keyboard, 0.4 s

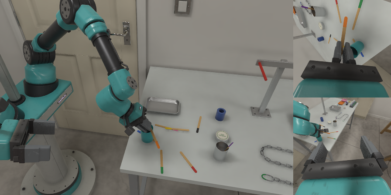R -244 438 351, 95 26 19, 25 -23 -94, 94. L 0 658 591, 68 74 -5, -73 68 4, 9. Camera 807, 0 65 76, 100 0 0

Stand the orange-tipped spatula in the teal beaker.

L> d1 r28 w32 i24 e19 x9
